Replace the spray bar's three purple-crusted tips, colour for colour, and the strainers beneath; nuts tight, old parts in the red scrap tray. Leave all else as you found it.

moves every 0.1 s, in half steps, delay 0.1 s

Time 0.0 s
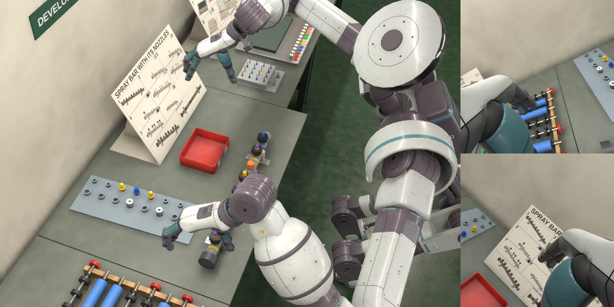C547 R497779590500600500400500509119t521486652i530630654m506630655e565761689 L497784438501600500600499491119t521513652i530370654m506370654e593804385

hold
B496503500
B487510500
B476518500
B467524501
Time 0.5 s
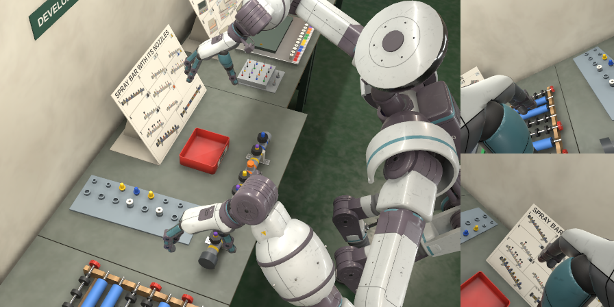C547 R500780586501600500400501509119t521486652i530630654m506630655e570761685 L501785434502600500600498491119t521513652i530370654m506370654e598804381

B464527501
B466525500
B474519500
B486510500
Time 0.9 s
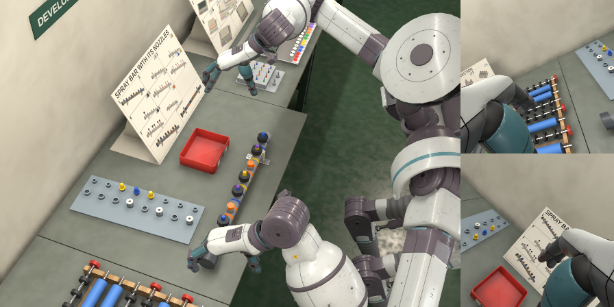C547 R515779573500600500400500509119t521486652i530630654m506630655e583761673 L516784421501600500600499491119t521514652i530370654m506370654e612804370

hold
hold
hold
hold
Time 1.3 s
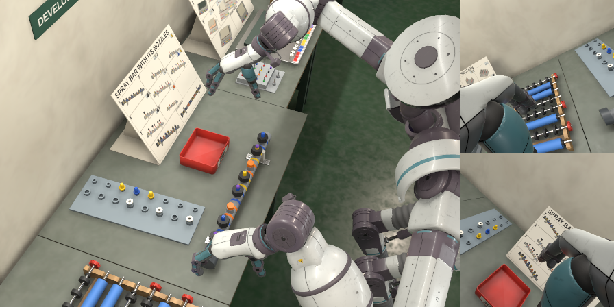C547 R514780574500600500400500509119t521486652i530630654m506630655e584761672 L515785422501600500600499491119t521514652i530370654m506370654e612804369

hold
hold
hold
hold
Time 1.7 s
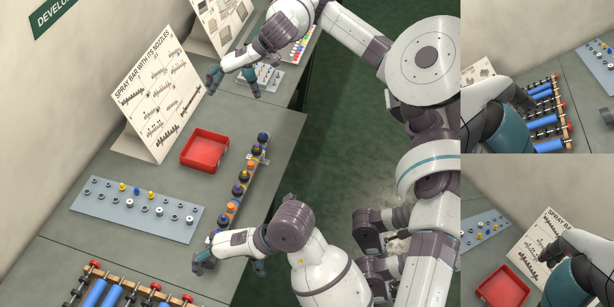C547 R515779573500600500400500509119t521486652i530630654m506630655e584761672 L516784421501600500600499491119t521514652i530370654m506370654e612804369

hold
hold
hold
Li498500500m500510500
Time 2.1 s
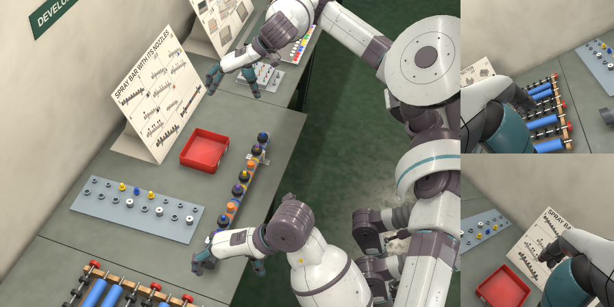C547 R515779573500600500400500509119t521486652i530630654m506630655e584761672 L516784421501600500600499491119t521514652i530370654m506370654e612804369

Li496500500m500537493
Li493500499m501564468
Li494500499m502559450
Lm503534450
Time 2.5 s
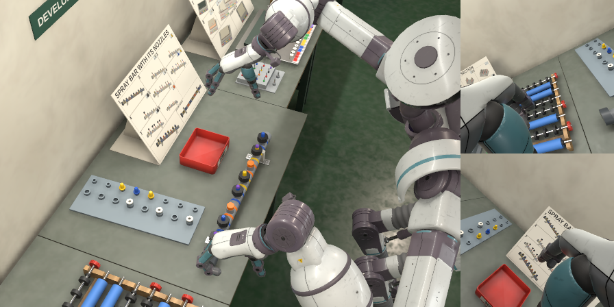C547 R515779573500600500400500509119t521486652i530630654m506630655e584761672 L516784421501600500600499491090t521514652i523371653m507435623e612804369

hold
hold
Lm500501496
Lm500500498
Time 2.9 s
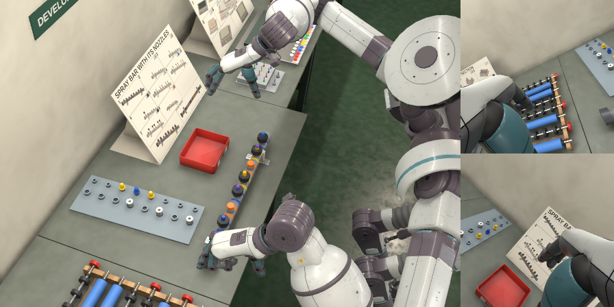C547 R515779573500600500400500509119t521486652i530630654m506630655e584761672 L516784421501600500600499491085t521514652i522371653m508446594e612804369

R501496502 L498504508500504500500t500498501i499510502e502496499
R500486504 L494516525500510500500t500494501i499513502e507486493
R500470512 L491530546500518500500t500491501i500514501e504490495
R502450518 L486540563500526500500t500489501i500512500e488514507
R502430525 L482546573501532502500t500489501i500511500
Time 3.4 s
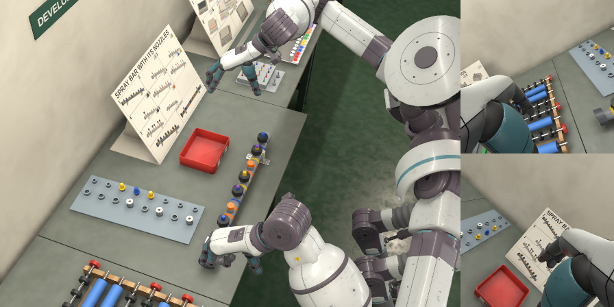C547 R515775575500600500400500509119t521486652i530630654m506630655e585758673 L515789428501600499598499481071t521507653i521386654m508446593e612803369

R502418529 L482552580501534502500i500510500
R504408533 L481554583500534500500t500496498i500510500
R504400536e512456500 L482552584500536500500t500494499i500510500
R504398536e512450497 L482552584503536501500t500492499i501511500
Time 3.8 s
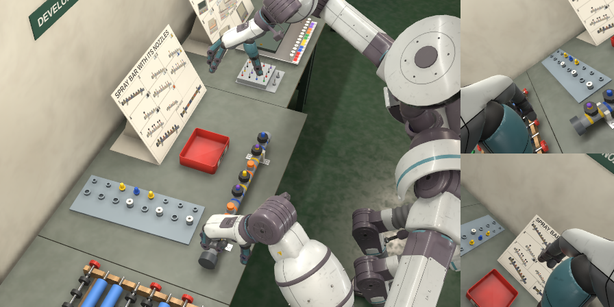C547 R516757581500600500400500509119t521486652i530630654m506630655e587750673 L511800445501600499590499457054t522497653i521399654m508446593e603812376

R504400536e511452495 L481554583503534501500t500490500i500505500
R504408533 L480554581503534501500t500489500i500504500
R502418529 L482548576501532502500t500489500i500502500
R502434522 L484544569500528500500t500489500
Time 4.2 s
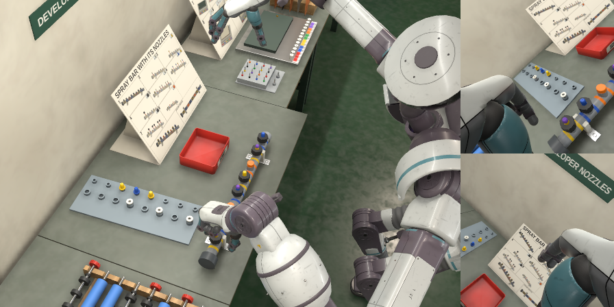C547 R516736588500600500400500509119t521486652i530630654m506630655e589742672 L507811462500600500576500435038t522484653i522407654m508446593e594821385

R501454516 L488536555500520500500t500494500i501508499m500500499
R501472509 L491524539501512502500t500502500i499500500m500500501
R500488504 Lt500501500i500499500m500500501
L500502504t500497500i500501500m500500501
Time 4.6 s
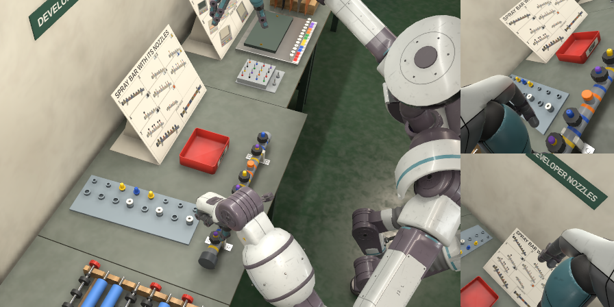C547 R517727592500600500400500509119t521486652i530630654m506630655e589739671 L505817473500600500567500426030t522479653i522410654m508446593e590825390

Lt501481497i502517497m500500497
Lt500498500i500499500m500500499
L504510507t499503501i499494501
L518538522m500500502
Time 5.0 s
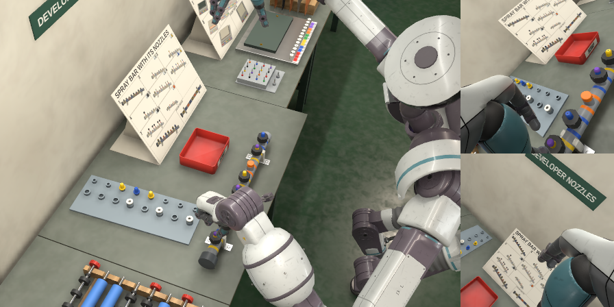C547 R517727592500600500400500509119t521486652i530630654m506630655e589739671 L505818473500600500567500426019t522470652i523415654m509446592e591825390

L524558530m500500501
L517554520
L501536509
L485516507
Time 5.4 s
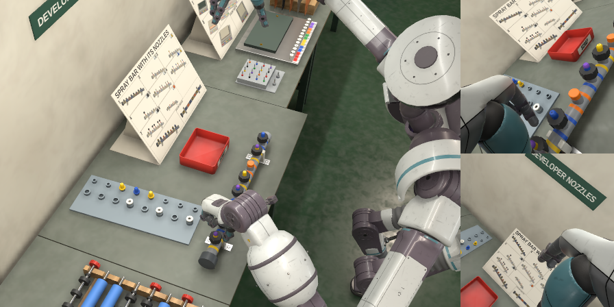C547 R517727592500600500400500509119t521486652i530630654m506630655e589739671 L509828478500600500567500426028t521476654i522409655m509446593e595830390

L478504514
L482500528
L482500535t499495499
L474500533t499490499
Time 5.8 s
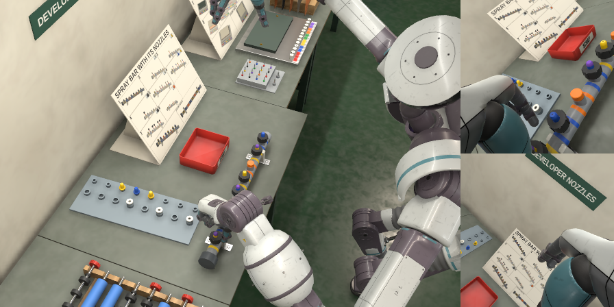C547 R517727591500600500400500509119t521486652i530630654m506630655e589739671 L506829482500600500567500426036t522484654i522409655m509446593e590832394

L462498519500500500500t497487498
L458498501t494486498
L462500481t491491498
L474500467t491497499
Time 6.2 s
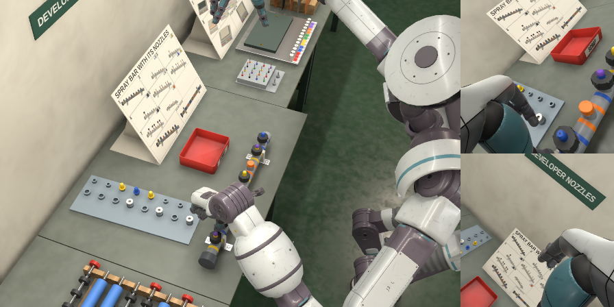C547 R517727592500600500400500509119t521486652i530630654m506630655e589739671 L499829485501600500568500427022t526470652i522409655m509446593e585831398

L492500460t493502500
L510500460t495507501
L526500470t498510502
R502500499 L538500485t501512503
